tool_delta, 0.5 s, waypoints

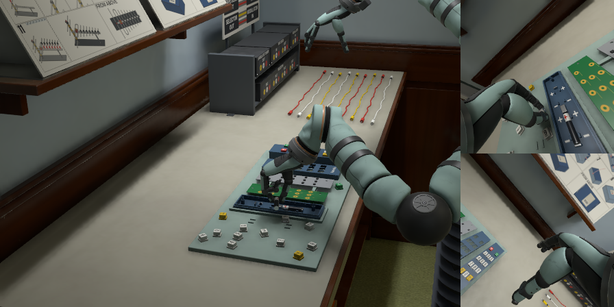R 243 335 1575, 0 100 0, -96 0 30, 81, tips 13 -10 103, 18 89 104, 3 90 105. L 87 575 1192, 1 100 7, 100 -1 -4, 1, tips 13 -29 105, 13 -48 106, 6 -37 59. Base. Camera 1429, -1 37 93, 100 2 0

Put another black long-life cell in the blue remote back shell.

R500500500500500500500 L522481502506499425499t500496499i500503499m500500500 B500500500
